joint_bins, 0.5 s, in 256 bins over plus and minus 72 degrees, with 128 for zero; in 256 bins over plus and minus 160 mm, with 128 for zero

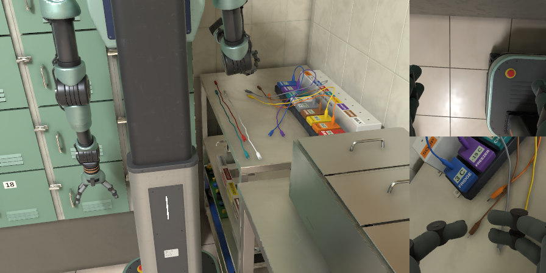R joints 12 10 88 -31 -102 -140, 460 -451 999, -9 -64 -77, -69 60 -42, 21, tips 0 -20 130, 12 18 130, -12 19 131. L joints -6 2 33 -1 -18 91, 217 264 607, 15 3 -99, 0 -100 -3, 126, tips 0 75 145, 12 -74 147, -12 -74 147. Torso joints 907. Base. Camera -1204 36 1641, 86 -13 -49, -17 -99 -3

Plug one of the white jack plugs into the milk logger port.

131 130 123 185 137 194 42 128 128 128 128 128 128 128 128 128 128 128 128 128 128 128 255 128 128 128 128 128 128 128 128 128 128 128 128 128
